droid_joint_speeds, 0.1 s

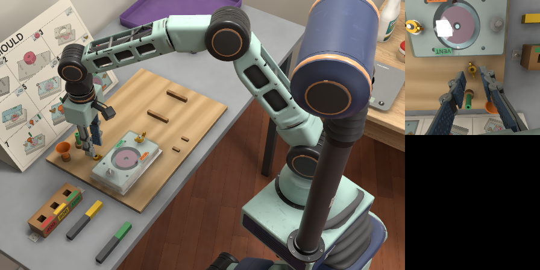R joints -21 34 22 80 -13 68 17, 488 322 72, 0 0 -100, -45 89 0, 30. Torso joints 235. Base. Camera -338 754 1124, 46 -47 -75, -71 -71 1

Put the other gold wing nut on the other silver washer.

[-0.01, 0.12, -0.02, 0.12, -0.05, -0.21, -0.05, 0.78, -0.001, 0.000, 0.000, 0.00]
